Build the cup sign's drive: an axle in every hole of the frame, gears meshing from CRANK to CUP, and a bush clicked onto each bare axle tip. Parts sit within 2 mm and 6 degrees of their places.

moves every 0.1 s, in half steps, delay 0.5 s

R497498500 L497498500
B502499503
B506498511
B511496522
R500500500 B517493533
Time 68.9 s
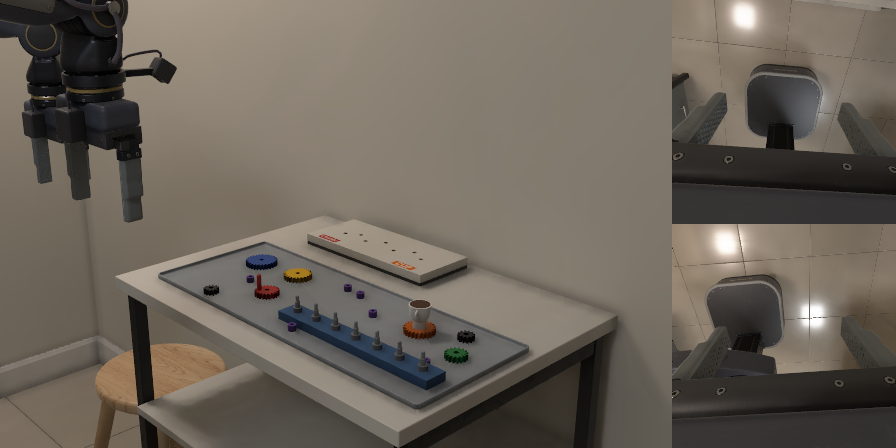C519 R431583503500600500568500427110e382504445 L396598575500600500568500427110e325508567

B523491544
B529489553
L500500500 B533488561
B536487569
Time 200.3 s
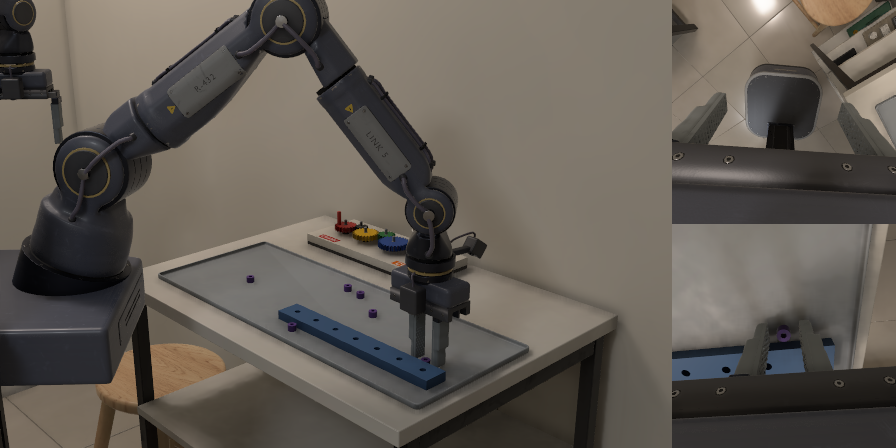C519 R532653539500600500566500425027e484532548 L358598650500600500600500502110e316508592

R497498500500500500473
hold
R498498499
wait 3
R498492499
R498478499
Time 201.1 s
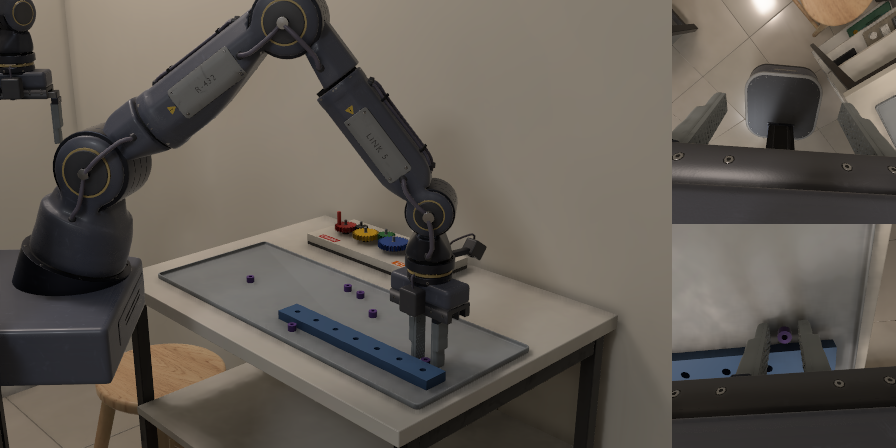C519 R532654539500600500566500425022e484533548 L358598650500600500600500502110e316508592

R499454502500498500500
R499430504500494500500
R500412520502490501500
R500406543502488501500
R502424570500488500500
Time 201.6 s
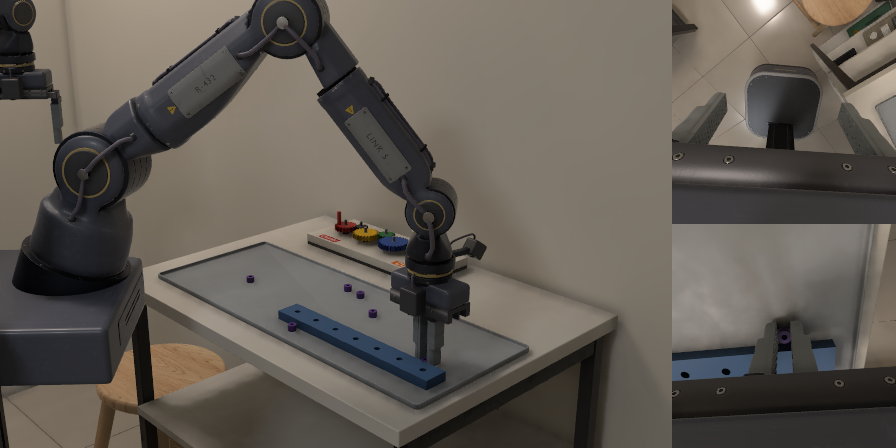C519 R532653539500600500566500425012e484532548 L358598650500600500600500502110e316508592

R505448595500490500500
R504476609500490500500
R504490615500488500500
R504498612500488500500
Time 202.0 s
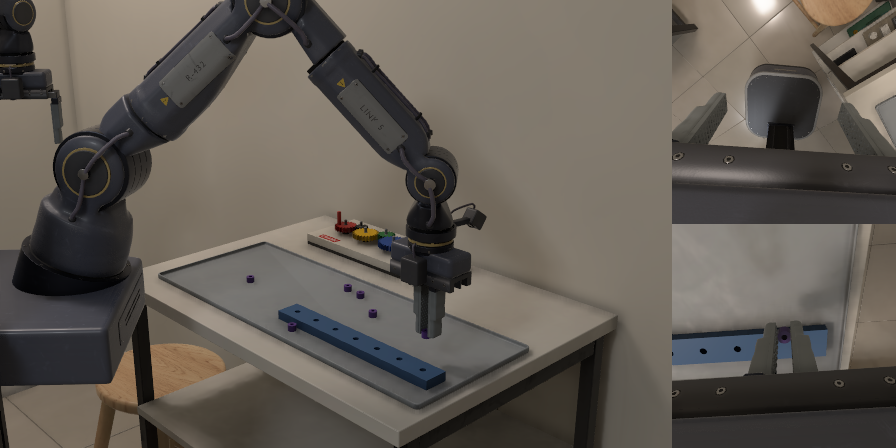C519 R532638542500600500570500428012e476523551 L357598650500600500600500502110e316508592

R504500612500490500500
R504498612503490500500
R503498616503488500500
R504498615501488498500
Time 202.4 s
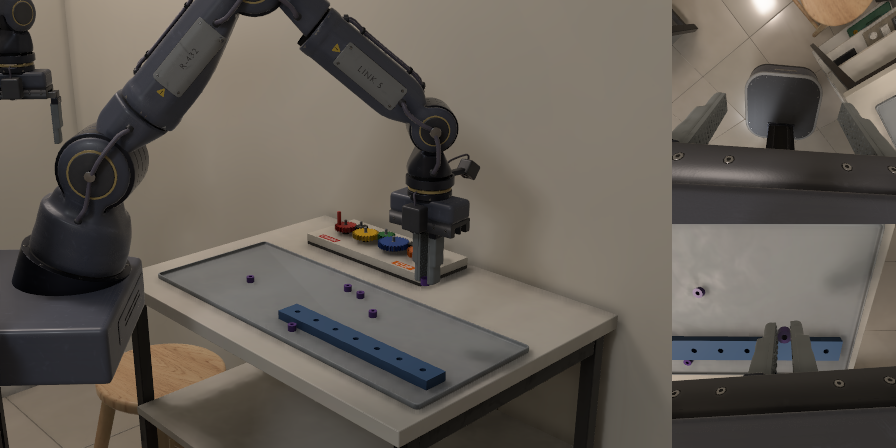C519 R533629560500600500575500433012e473520557 L358598651500600500600500502110e316508592

R504498615500488500500e521532542
R504498612500490500500e522536543
R504498615500490500500
R504498615501488498500
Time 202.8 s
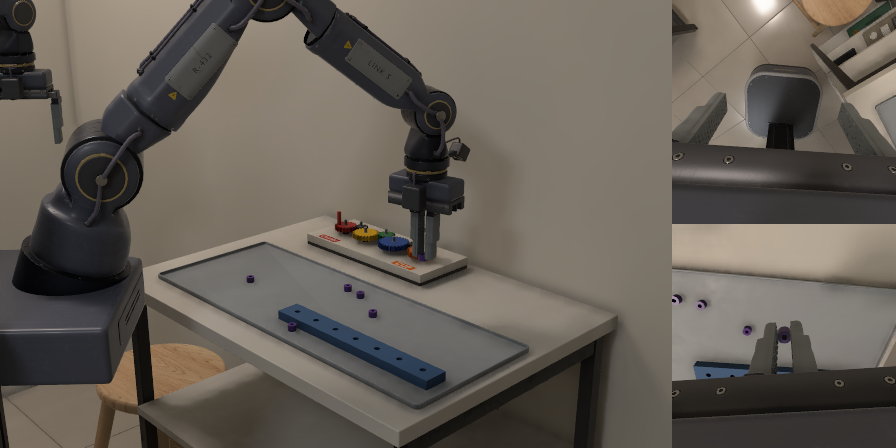C519 R534629584500600500580500440012e475522564 L358598651500600500600500502110e316508592

R503500614501488498500
R504508609501488498500
R504520599500490500500
R503532578502490501500
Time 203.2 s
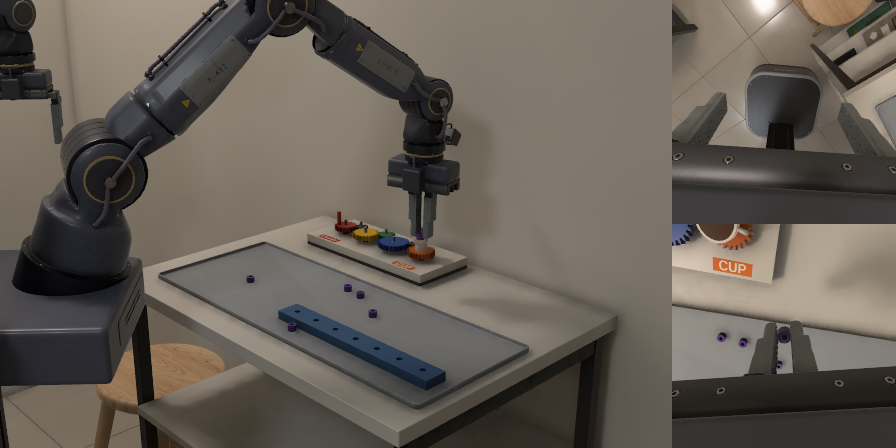C519 R536629611499600500585500447012e480530576 L358598651500600500600500502110e316508592

R500540548501490498500
R500534520501492498500
R499516504
hold
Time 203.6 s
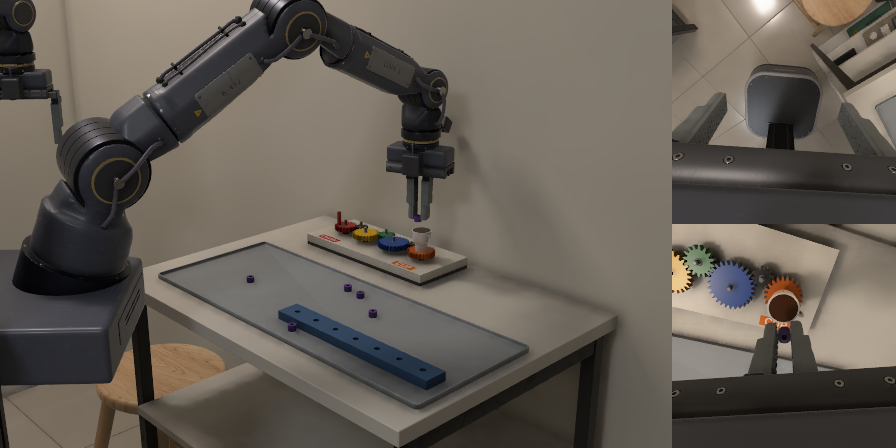C519 R537629632500600499589500454012e482538586 L358598651500600500600500502110e316508592

hold
hold
R496504489
R492510484
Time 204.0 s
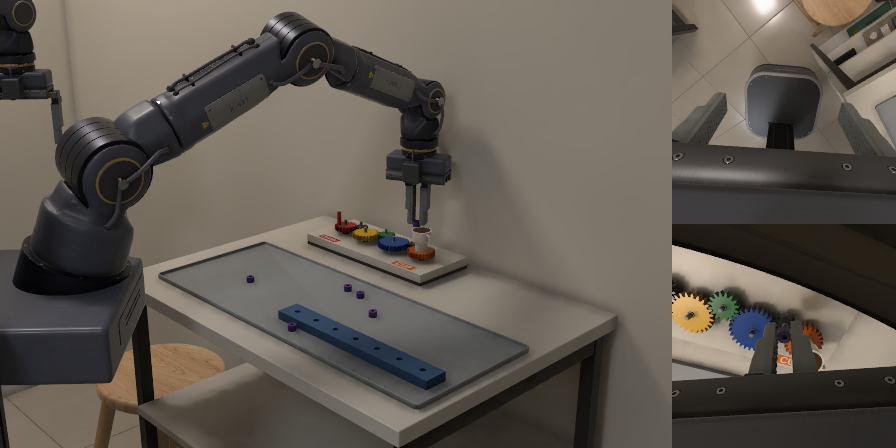C519 R537637644500600499592500460012e484549594 L358598651500600500600500502110e316508592

R492512484
R495512491
R498514496
R498514499
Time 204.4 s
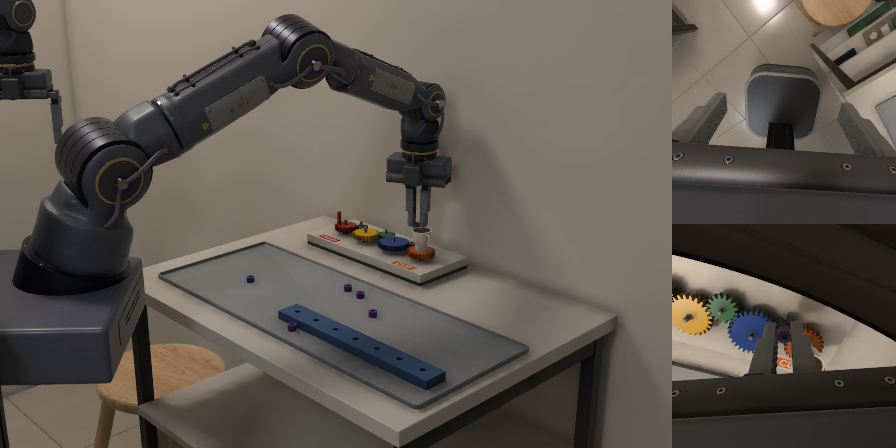C519 R537637644500600500592500460012e484549594 L358598651500600500600500502110e316508592

R498512499
R497510498
R498506496
hold
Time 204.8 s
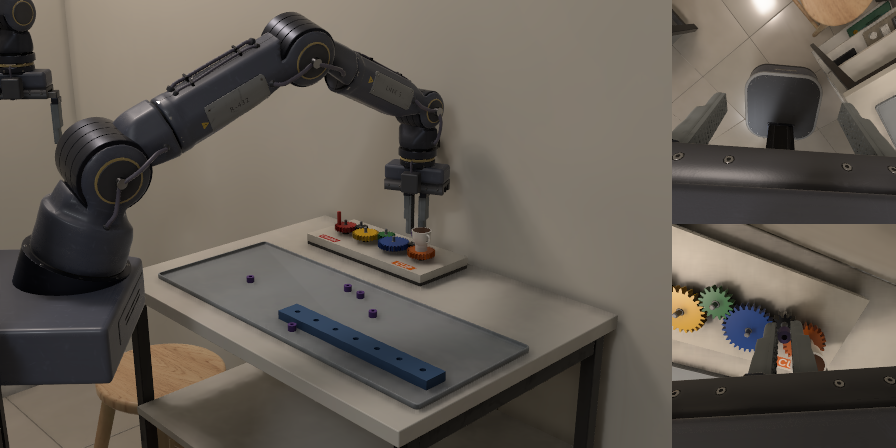C519 R536641642500600500592500460012e485549593 L358598651500600500600500502110e316508592

hold
hold
R498500499500500500515
hold
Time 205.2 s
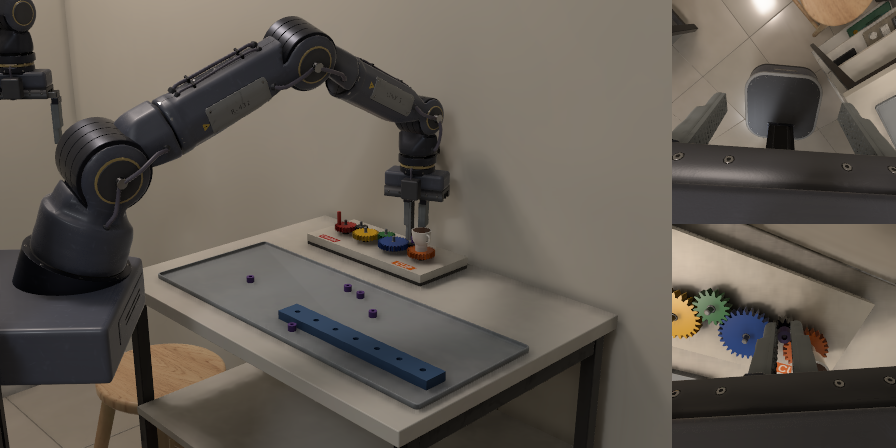C519 R536644642500600500592500460012e485550593 L358598651500600500600500502110e316508592

hold
hold
hold
hold
R498484499
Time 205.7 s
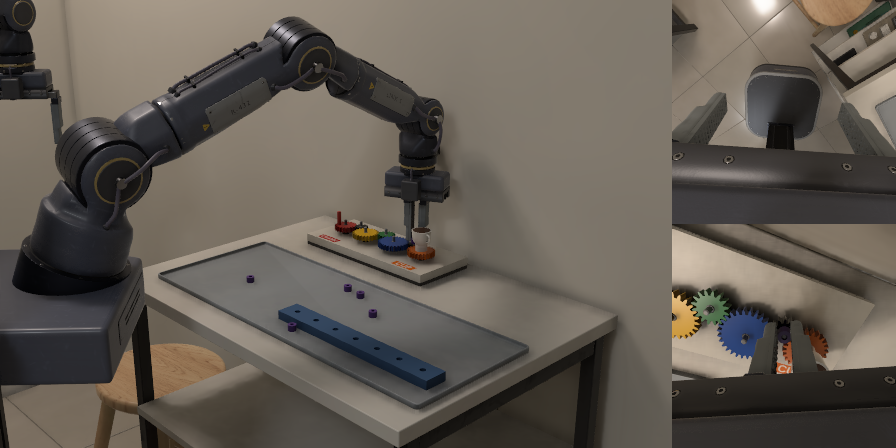C519 R536644642500600500592500460012e485550593 L358598651500600500600500502110e316508592

R498466499
R498452499
R497450498
R489448484500506500500
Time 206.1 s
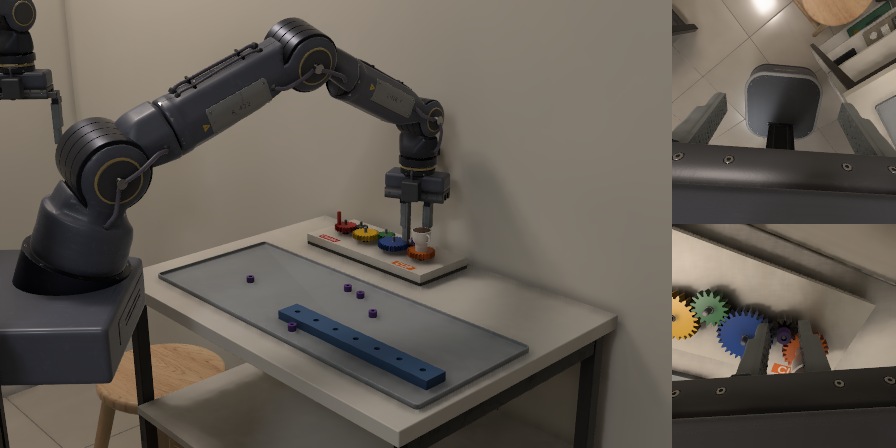C519 R536644642500600500592500460027e485550593 L358598651500600500600500502110e316508592

R474450462500514500500
R459454435500518500500
R444474416500520500500
R437488402500522500500
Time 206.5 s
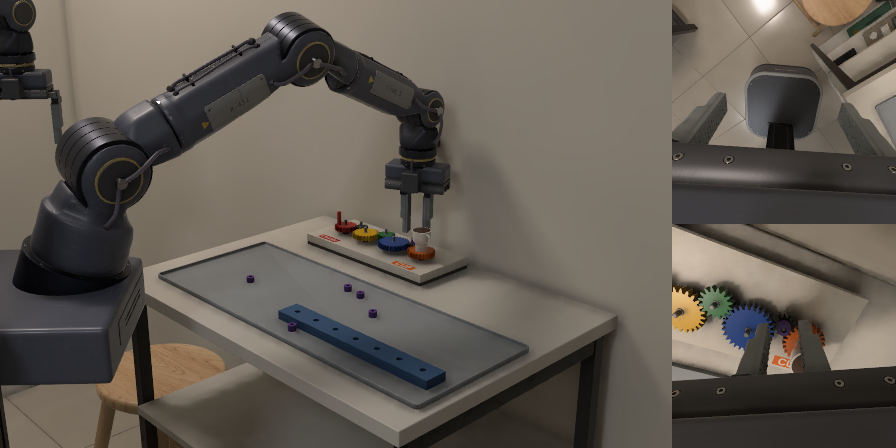C519 R536639642500600500592500460027e484548593 L358598651500600500600500502110e316508592

R435496398500522500500
R435504401500520500500
R435520401499520502500
R444542416499520502500
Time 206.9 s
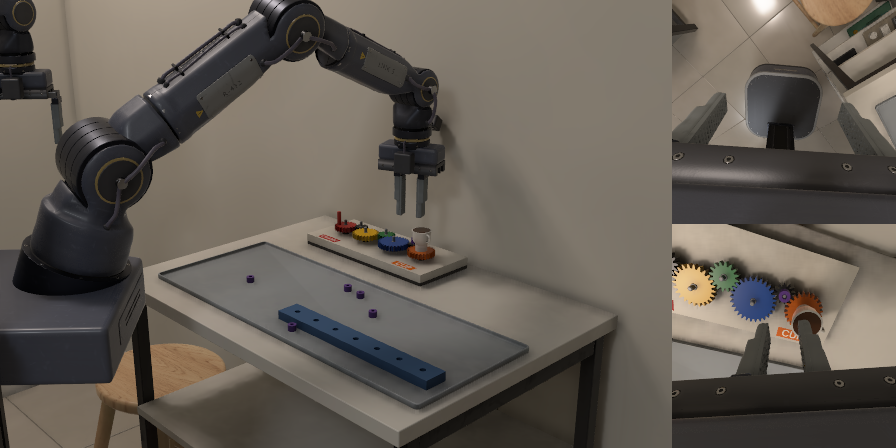C519 R532629635500600500588500453027e480536586 L358598651500600500600500502110e316508592

R458566437499522502500
R474574462500520500500e525522504
R486568479500518500500
R493544492500512500500
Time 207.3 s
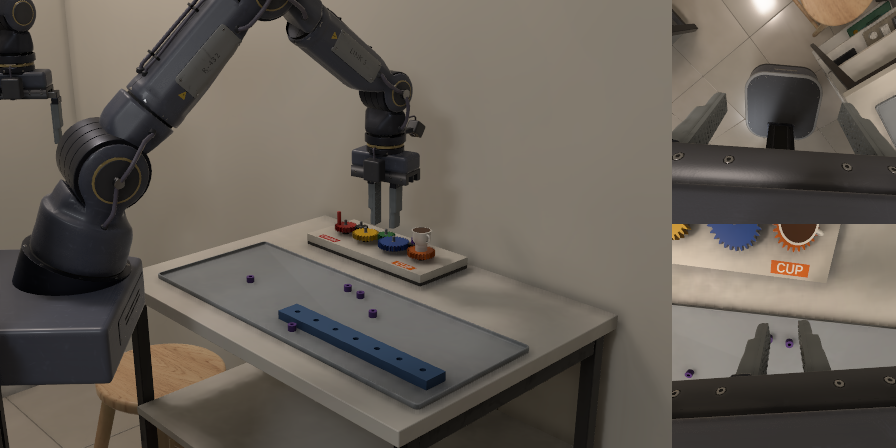C519 R517629612501600500579500438027e469519573 L358598650500600500600500502110e316508592

R497518498
hold
hold
hold
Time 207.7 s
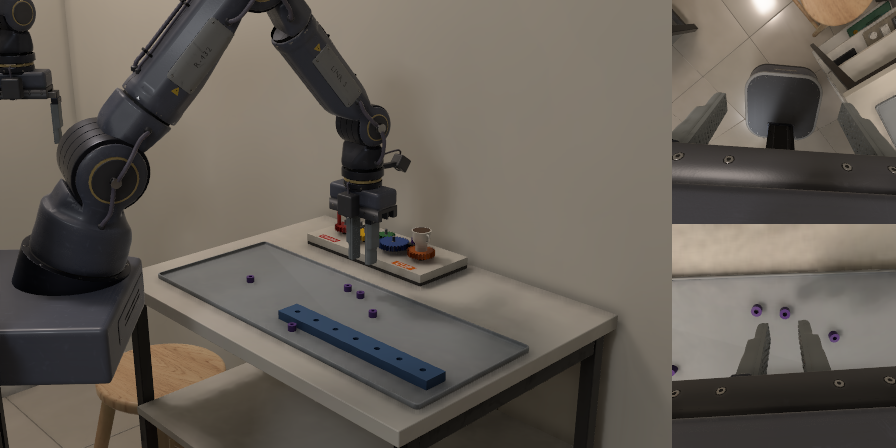C519 R510640601500600500570500429027e471520572 L358598651500600500600500502110e316508592

R498516499
R498534499
R498536499
R498526499
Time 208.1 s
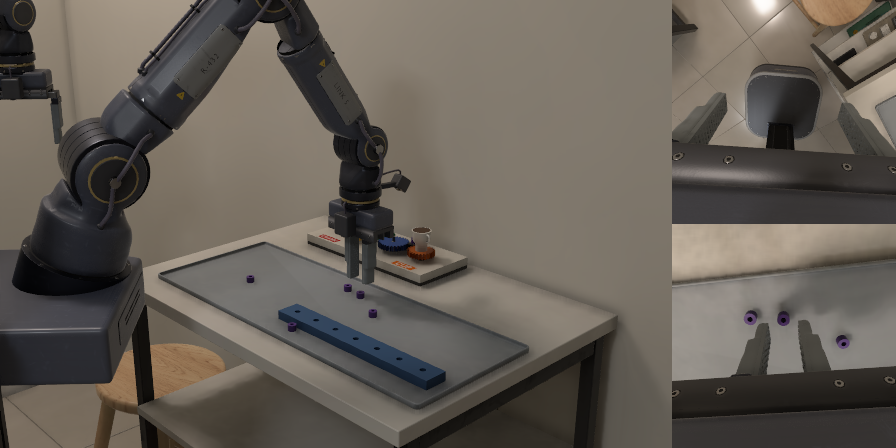C519 R509646600500600500566500425027e474523574 L358598651500600500600500502110e316508592

R498512499
hold
hold
hold
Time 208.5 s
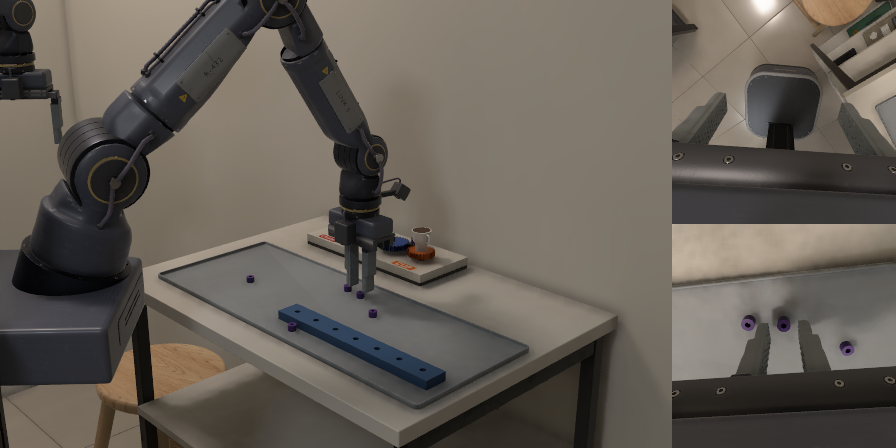C519 R509651600500600500566500425027e475525575 L358598651500600500600500502110e316508592

R497498498500500500473
hold
hold
hold
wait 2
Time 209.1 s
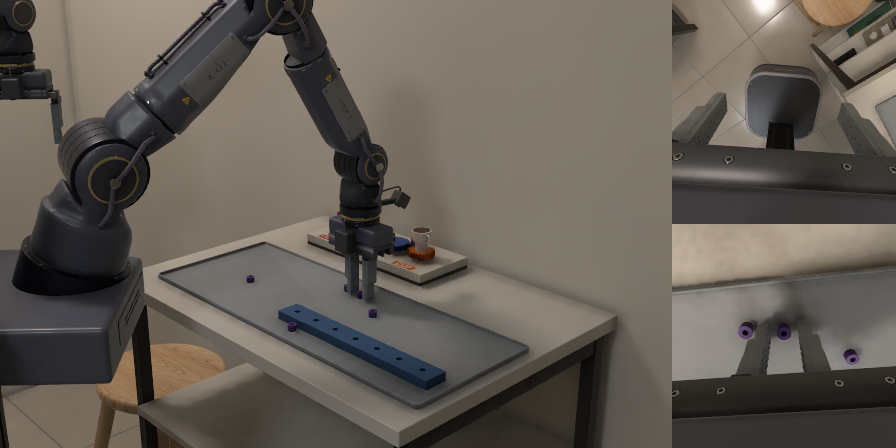C519 R509654601500600500566500425027e477527576 L358598651500600500600500502110e316508592

R500490497
R500478497
R500458503
R503436512
R513428533
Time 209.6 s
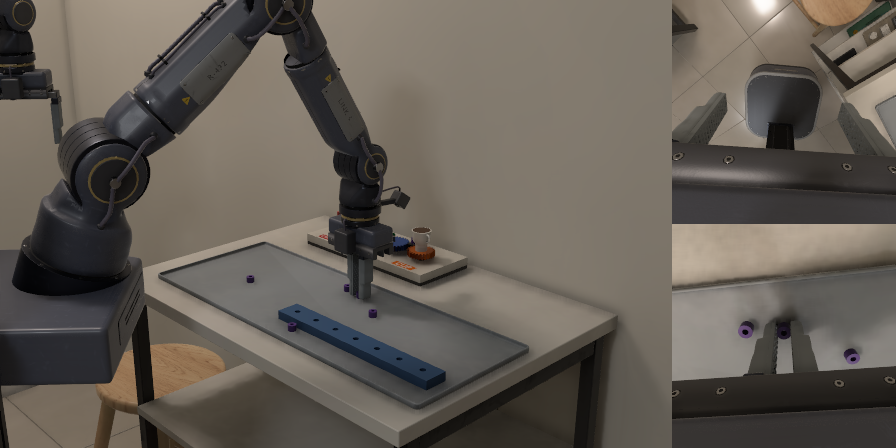C519 R509654600500600500566500425013e477527576 L358598651500600500600500502110e316508592

R525436560
R531458580
R537478592
R537492595
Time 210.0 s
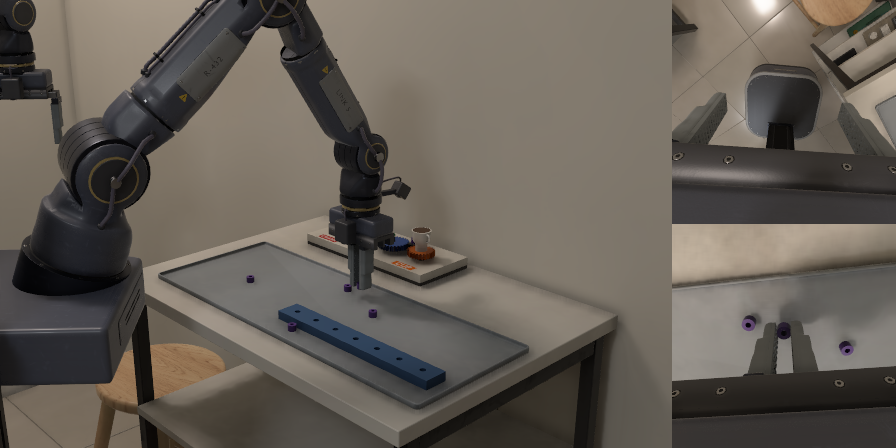C519 R510648601500600500566500425013e475525575 L358598651500600500600500502110e316508592

R539498596
R537500592
R537500589
R531502577
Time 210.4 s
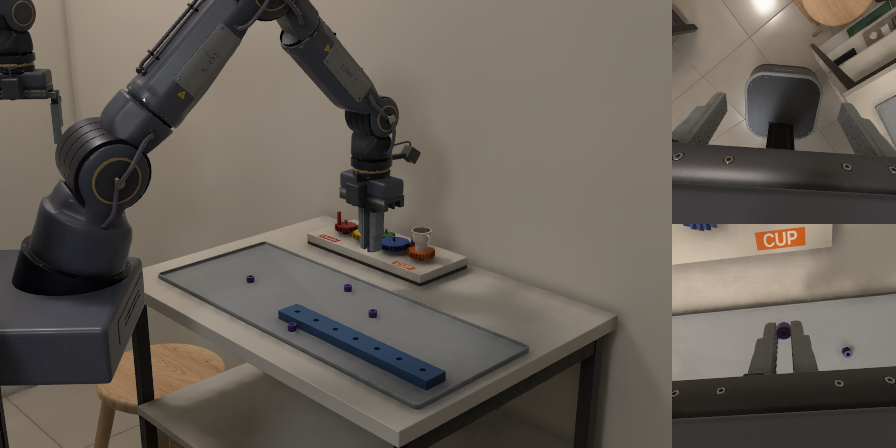C519 R515636614500600499566500425013e472522577 L358598651500600500600500502110e316508592

R523504558
R514504534
R505500514
hold
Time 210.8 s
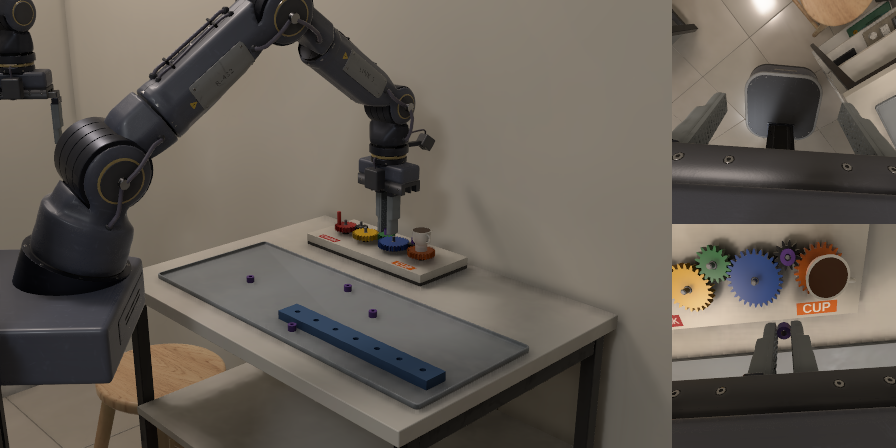C519 R524636634499600499566500425013e477532587 L358598651500600500600500502110e316508592

hold
hold
R492504491
R485510486
